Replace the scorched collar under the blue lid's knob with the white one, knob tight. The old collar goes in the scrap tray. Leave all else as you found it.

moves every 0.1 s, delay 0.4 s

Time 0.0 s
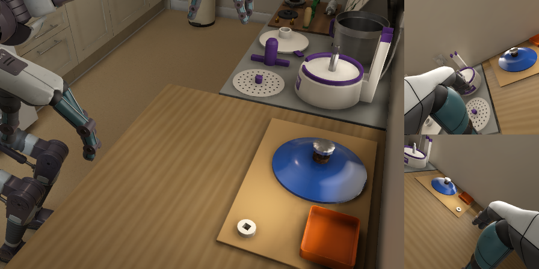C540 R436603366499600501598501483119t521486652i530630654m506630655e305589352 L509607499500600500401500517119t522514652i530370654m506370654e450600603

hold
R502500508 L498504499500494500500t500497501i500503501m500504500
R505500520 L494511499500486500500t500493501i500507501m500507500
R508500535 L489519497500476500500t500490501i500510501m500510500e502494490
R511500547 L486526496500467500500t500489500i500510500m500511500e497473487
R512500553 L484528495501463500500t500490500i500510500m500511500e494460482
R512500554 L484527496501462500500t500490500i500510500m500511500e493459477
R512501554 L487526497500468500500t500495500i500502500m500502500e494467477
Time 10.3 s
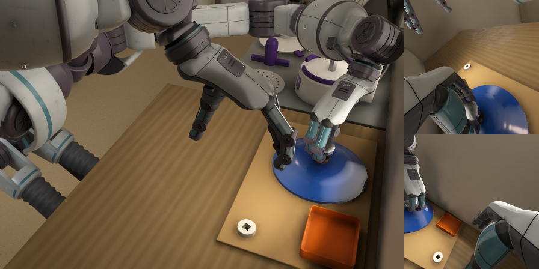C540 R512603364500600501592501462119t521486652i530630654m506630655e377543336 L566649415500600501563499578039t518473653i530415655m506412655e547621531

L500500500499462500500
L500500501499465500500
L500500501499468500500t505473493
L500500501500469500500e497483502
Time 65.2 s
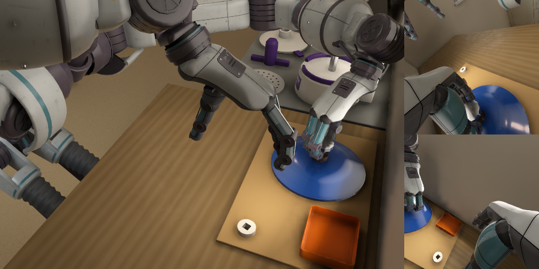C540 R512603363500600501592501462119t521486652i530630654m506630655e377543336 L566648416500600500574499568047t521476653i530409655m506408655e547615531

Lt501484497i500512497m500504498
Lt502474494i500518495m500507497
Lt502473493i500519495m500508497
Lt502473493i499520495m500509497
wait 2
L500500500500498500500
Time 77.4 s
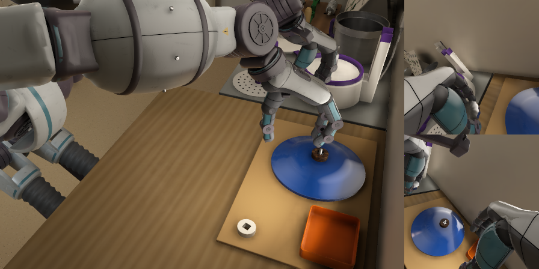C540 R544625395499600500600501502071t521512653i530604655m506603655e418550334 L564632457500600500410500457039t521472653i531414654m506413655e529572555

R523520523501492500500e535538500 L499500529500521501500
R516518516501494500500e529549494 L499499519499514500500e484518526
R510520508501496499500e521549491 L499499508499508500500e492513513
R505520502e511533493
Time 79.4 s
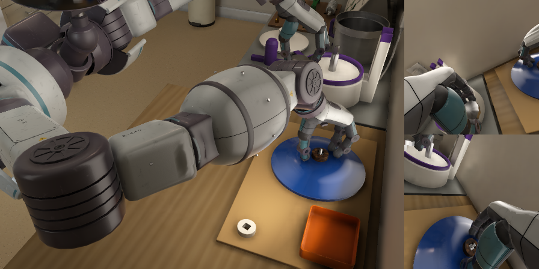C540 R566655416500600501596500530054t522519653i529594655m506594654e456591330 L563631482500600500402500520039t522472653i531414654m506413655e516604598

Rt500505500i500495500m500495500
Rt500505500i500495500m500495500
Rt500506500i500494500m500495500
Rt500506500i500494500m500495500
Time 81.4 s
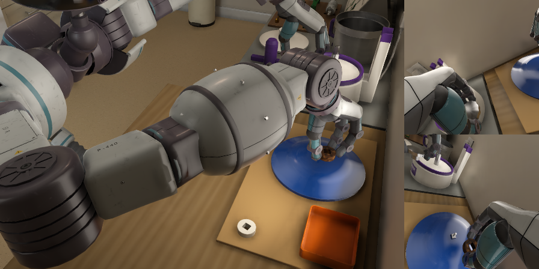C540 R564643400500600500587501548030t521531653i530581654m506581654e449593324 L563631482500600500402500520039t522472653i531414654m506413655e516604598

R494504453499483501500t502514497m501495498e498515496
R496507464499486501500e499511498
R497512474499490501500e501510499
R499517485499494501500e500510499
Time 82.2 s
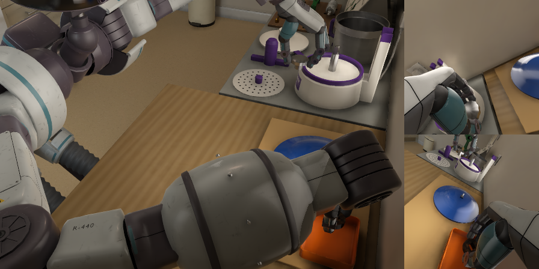C540 R559649362500600500554500584029t522531653i530581655m506581654e440610315 L563631482500600500402500520039t522472653i531414654m506413655e516605598

hold
hold
R500508501
R500517501 L500500500
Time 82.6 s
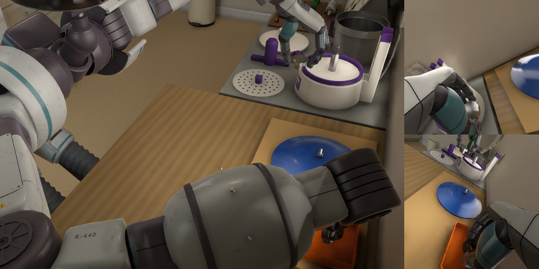C540 R558653360500600500553500585029t522531653i530581655m506581654e440613315 L563631482500600500402500520039t522472653i531414654m506413655e516605598

R500521500
R500519499
R500515500
R500510500
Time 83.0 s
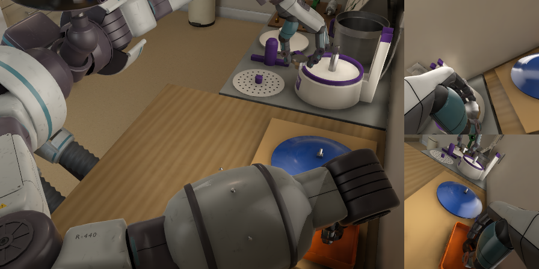C540 R558655361500600500553500585029t522531653i530581655m506581654e440613315 L563631482500600500402500520039t522472653i531414654m506413655e516604598

R500504500
R500503500
hold
hold
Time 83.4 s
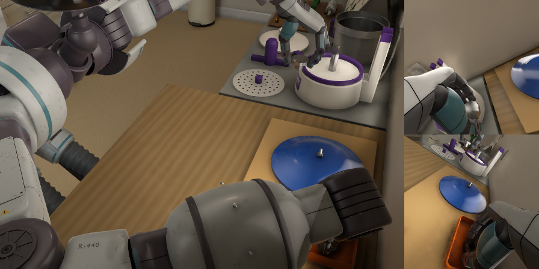C540 R559662361499600500553500585029t522531653i530581655m506581654e439616314 L563631482500600500402500520039t522472653i531414654m506413655e516605598

Rt501507499i500495499m500498500
Rt500499500i500499500m500499500
Ri500501500m500501500
hold
Rt500500499i500502500m500502500
Rt500499500i500503500m500502500
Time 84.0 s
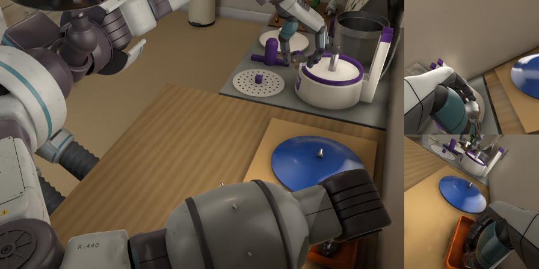C540 R558662361500600500553500585029t522531653i530581655m506581654e439616314 L563631482500600500402500520039t522472653i531414654m506413655e516605598

Rt500496500i500507500m500505500
Rt500496500i500510500m500506500
Ri499510500
R500503500t500496500i499508500
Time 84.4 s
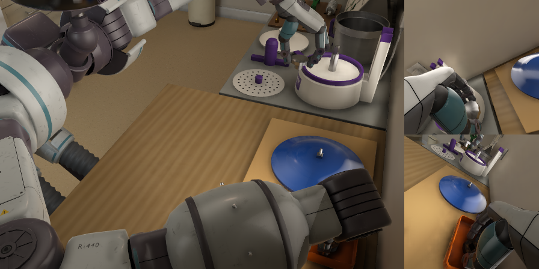C540 R558662361500600500553500585032t522529653i530581655m506582654e439616314 L563631482500600500402500520039t522472653i531414654m506413655e516605598

hold
hold
R500497500t500501500i500500501
R500488500t500503500
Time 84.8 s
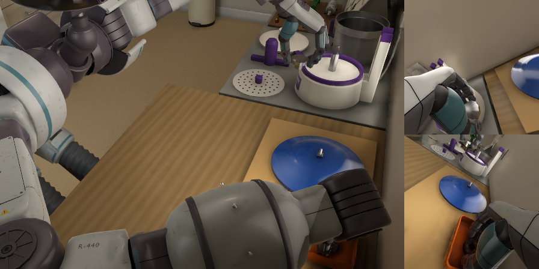C540 R558663361500600500553500585042t521526653i530588654m506588654e439616314 L563631482500600500402500520039t522472653i531414654m506413655e516605598

R500478500t501509499i500496499m500498499
R499473501t501513498i500493498m500496499
R496476501t500499500i500499500m500501500e498494500
R490484502t499495501i500501501
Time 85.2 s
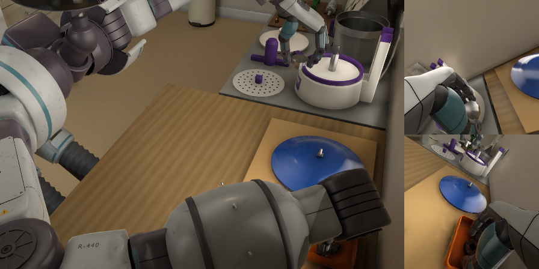C540 R558662361499600500553500585046t521524653i529592654m506588654e439616314 L563631482500600500402500520039t522472653i531414654m506413655e516605598

R480493503
R469497505500501500500
R460499506
R456500508 Lt501473493i499515497
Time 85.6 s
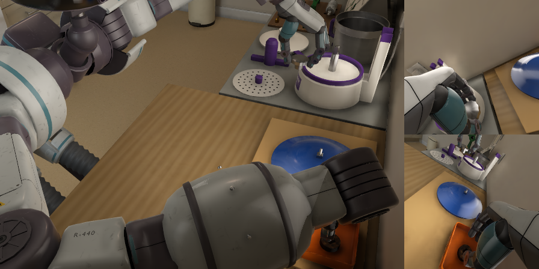C540 R558652361500600500553500585032t522534652i529587653m506586654e439612315 L563631482500600500402500520039t522472653i531414654m506413655e516604598

R455501508500501501500e462503487
R456501508e464504489
R460501507e467504491
R467501506e471502493
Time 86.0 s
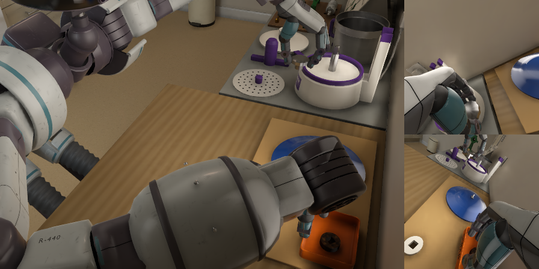C540 R546650363500600499553501585041t521527653i529589655m506589654e428611310 L563631482500600500402500520039t522472653i531414654m506413655e516604598

R477504504501501501500e479504495
R487509503
R495510501
R499505500
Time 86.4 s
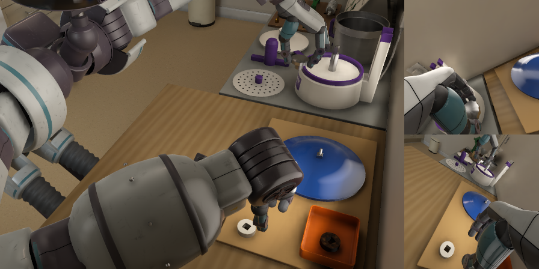C540 R529650367500600499554501584041t521527653i529589655m506589654e412612305 L563631482500600500402500520039t521472653i530414655m506413655e516604598

hold
hold
hold
R499508503t500497500i500502500m500503500
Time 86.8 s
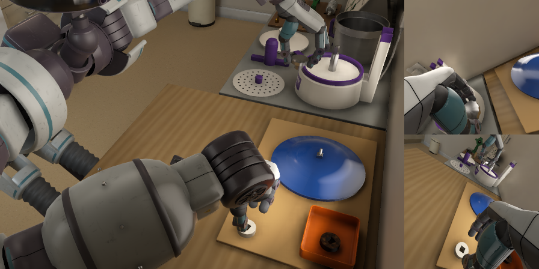C540 R520653368499600499555501584041t521527653i529589655m506589654e406614304 L563631482500600500402500520039t521472653i530414655m506413655e517605598

R498517505
R499521504
R499520502
R499516501
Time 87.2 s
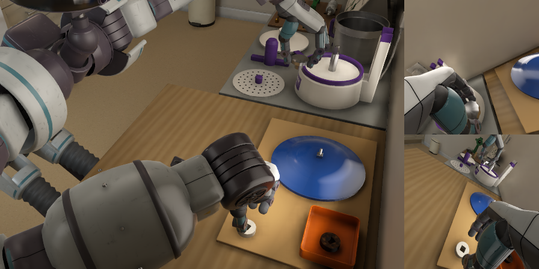C540 R520653368499600500555501584041t521527653i529589655m506589654e406614304 L563631482500600500402500520039t521472653i530414655m506413655e517605598

R500511500
hold
R500505499
Ri501502500
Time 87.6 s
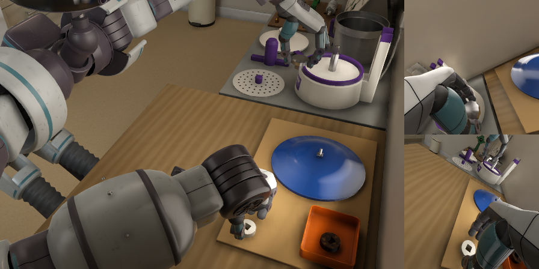C540 R519661370499600500555501584046t521525653i529591655m506592654e406616304 L563631482500600500402500520039t521472653i530414655m506413655e517605598

hold
Rt500502500i501500500m500499500
Rt500504500i500497500m500496500
hold
Rt500505500m500496500
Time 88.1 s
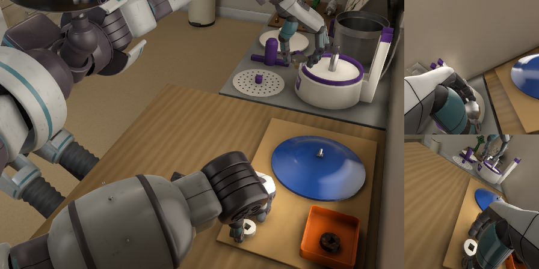C540 R519663370499600500555500584046t521525653i530591654m506592654e405617304 L563631482500600500402500520039t521472653i530414655m506413655e517605598

Ri500496500m500496500
Rt500504500m500496500
Rt500505500m500496500
Rt500505500i500496500m500496500
Rt500505500m500496500
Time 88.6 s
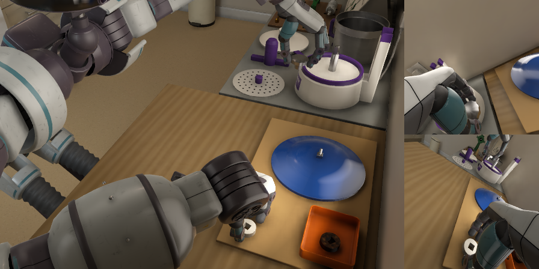C540 R519663370499600500555500583042t521527653i530591654m506588654e405616304 L563631482500600500402500520039t521472653i530414655m506413655e517605598

Rt500506499i500496500m500496500
Rt500501499i500496500m500501500
Rt500501500i500496500m500501500
Ri500496500
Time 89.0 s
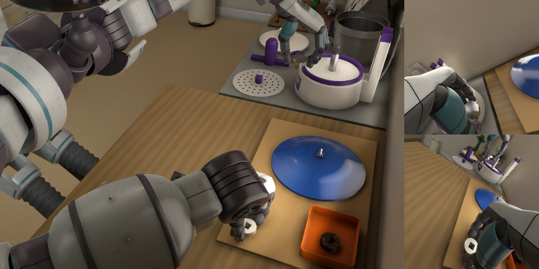C540 R519663370499600500555501584036t521529653i530588654m506583654e405616304 L563631482500600500402500520039t521472653i530414655m506413655e517605598

Ri500496500
Ri500495500
Ri500495500
Ri500497500
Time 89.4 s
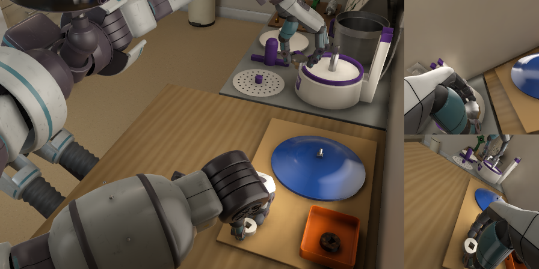C540 R519663370499600500555500584034t521530653i530586654m506583654e405616304 L563631482500600500402500520039t521472653i530414655m506413655e517605598

Rt501507499i500497499m500498500
Rt501513497i500493498m500496499
Rt501517496i500490497m500495498
R500504499
R501496500m500495498
R501486501e504499501
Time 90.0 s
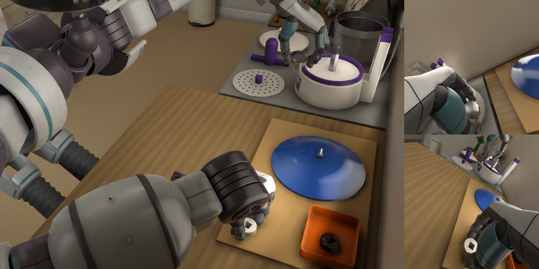C540 R519663370499600500555500583033t521530654i530584655m506583655e405617304 L563631482500600500402500520039t521472653i530414655m506413655e517605598

R504472504
R507464507
R511464511500503500500
R514469515500507500500
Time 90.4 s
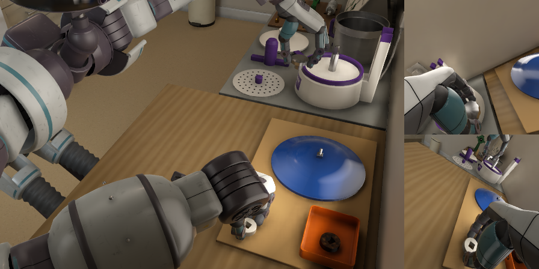C540 R519663370499600500555501584030t521532653i530583654m506582654e405616304 L563631482500600500402500520039t521472653i530414655m506413655e517605598

R518478518500511500500
R522487521500516499500e517487506
R527494526500522499500e521486508
R531497531500527499500e526482511
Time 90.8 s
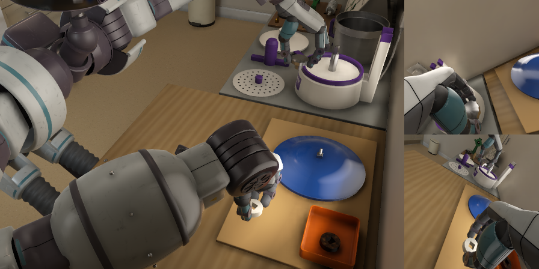C540 R522649373499600500556501583029t521532653i530583654m505581654e410611305 L563631482500600500402500520039t521472653i530414655m506413655e516604598

R534497535500529499500e531476515
R535497536500529499500e535473519
R535497535500529499500e540473524
R535497535500529499500e543474528
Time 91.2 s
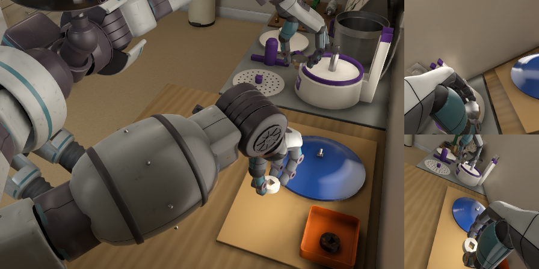C540 R532642382499600500574501567029t521532653i530583654m505581654e418605308 L563631482500600500402500520039t521472653i530414655m506413655e516605598

R535497535499530498500e545473533
R533497533499528498500e545475537
R525498525499521499500e534482530
R514499515499512499500e525506515
